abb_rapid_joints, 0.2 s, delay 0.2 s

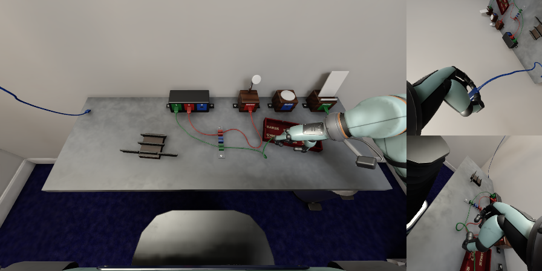R joints 13 59 4 134 -123 99 125, 350 -243 107, 0 0 -100, 34 94 0, 16, tips 14 19 91, 14 60 92, 5 37 62. L joints 10 118 64 74 156 -123 -12, 355 450 605, 57 39 -72, -54 84 3, 5, tips 14 -26 90, 15 -50 91, 6 -38 53. Torso joints 209. Base. Head 0 50. Camera 153 1 514, 51 0 -86, 0 -100 0
T_ROB_R: MoveAbsJ [12.9,59.3,4.1,133.8,-123.1,98.8,124.8], vmax, fine, tool0;
T_ROB_R: g_MoveTo 16.3;
T_ROB_R: Set_thumb [13.9,19.3,90.7];
T_ROB_R: Set_index [13.9,59.6,91.9];
T_ROB_R: Set_middle [4.8,36.9,61.8];
T_ROB_L: MoveAbsJ [9.7,118.4,63.7,74.2,155.8,-123.1,-11.9], vmax, fine, tool0;
T_ROB_L: g_MoveTo 5.2;
T_ROB_L: Set_thumb [14.4,-26.1,90.1];
T_ROB_L: Set_index [15.3,-49.6,91.0];
T_ROB_L: Set_middle [5.6,-38.1,52.6];
Set_torso [208.7];
Set_base [0.0,0.0,0.0];
Set_head [-0.1,49.9];

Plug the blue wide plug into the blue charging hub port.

T_ROB_R: g_MoveTo 16.4;
T_ROB_R: Set_thumb [14.5,18.7,90.6];
T_ROB_R: Set_index [13.8,59.5,91.9];
T_ROB_R: Set_middle [4.8,36.9,62.0];
T_ROB_L: MoveAbsJ [12.1,128.8,63.9,60.7,159.5,-127.5,-14.7], vmax, fine, tool0;
T_ROB_L: g_MoveTo 0.0;
T_ROB_L: Set_thumb [14.5,-35.4,86.4];
T_ROB_L: Set_index [17.4,-39.0,84.4];
T_ROB_L: Set_middle [5.6,-38.1,52.5];
Set_base [0.0,-0.2,0.0];
